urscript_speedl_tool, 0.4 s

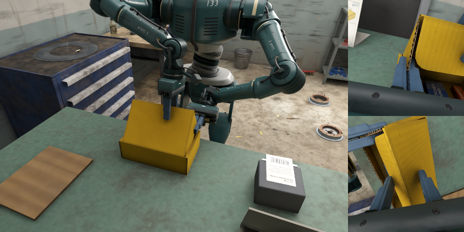R -14 426 670, -8 98 -20, -39 -22 -90, 44. L 66 478 651, -37 8 -92, -93 1 37, 2. Base. Camera 592, 0 55 84, 100 0 0

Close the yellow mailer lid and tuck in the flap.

speedl(in_tool([0.000, 0.000, 0.000, 0.00, 0.00, 0.00]), a=5) # right
rq_move(154) # right
speedl(in_tool([-0.001, -0.001, 0.000, 0.01, 0.00, -0.01]), a=5) # left
rq_move(217) # left
set_base([0.000, 0.000, 0.000])
